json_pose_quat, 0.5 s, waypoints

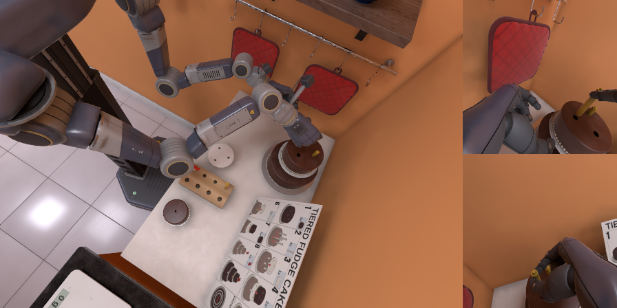R 699 64 278, 51 51 -69, 71 -70 1, 2, tips 16 34 124, 16 57 125, 7 46 62, -10 43 56, -22 42 51. L 614 149 217, 53 -63 -56, -76 -65 0, 35, tips 15 -12 125, 15 -82 125, 6 -43 74, -10 -40 66, -21 -39 59. Base. Camera 461 -346 851, -1 40 -92, 96 25 10
{"right": {"position": [0.699, 0.064, 0.278], "rotation": [0.148, -0.849, -0.355, -0.363], "gripper": 0.002, "thumb": [0.016, 0.034, 0.124], "index": [0.016, 0.057, 0.125], "middle": [0.007, 0.046, 0.062], "ring": [-0.010, 0.043, 0.056], "little": [-0.022, 0.042, 0.051]}, "left": {"position": [0.614, 0.149, 0.217], "rotation": [0.199, 0.801, -0.370, 0.425], "gripper": 0.035, "thumb": [0.015, -0.012, 0.125], "index": [0.015, -0.082, 0.125], "middle": [0.006, -0.043, 0.074], "ring": [-0.010, -0.040, 0.066], "little": [-0.021, -0.039, 0.059]}, "base": [0.000, 0.000, 0.000]}

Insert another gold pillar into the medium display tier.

{"right": {"position": [0.699, 0.065, 0.264], "gripper": 0.001, "thumb": [0.016, 0.045, 0.121], "index": [0.018, 0.047, 0.121], "middle": [0.007, 0.045, 0.063], "ring": [-0.010, 0.044, 0.055], "little": [-0.021, 0.041, 0.051]}, "left": {"rotation": [0.202, 0.801, -0.370, 0.424], "index": [0.015, -0.081, 0.125], "middle": [0.006, -0.043, 0.075]}}
